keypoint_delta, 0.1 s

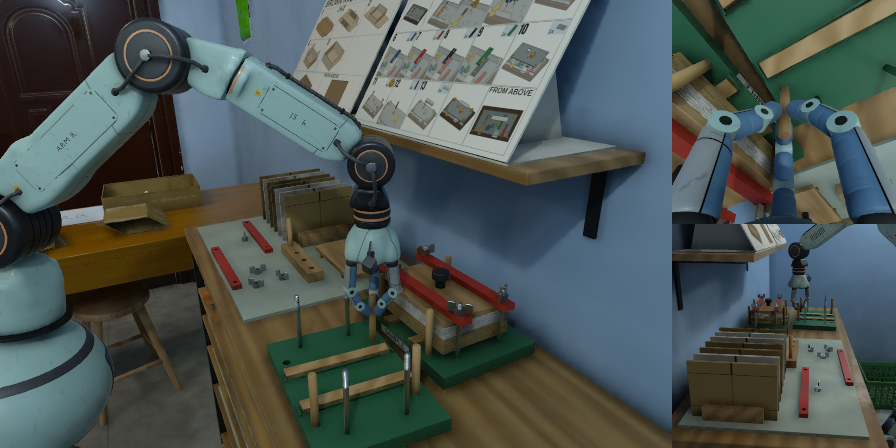R 48 418 718, 0 100 -2, -80 1 60, 7, tips 0 -11 147, 10 5 147, -11 6 147. Base. Camera 513, -1 35 94, 100 4 0

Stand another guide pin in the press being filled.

R500505500494500504506500496t500504498i495497497m506497497 B500500500
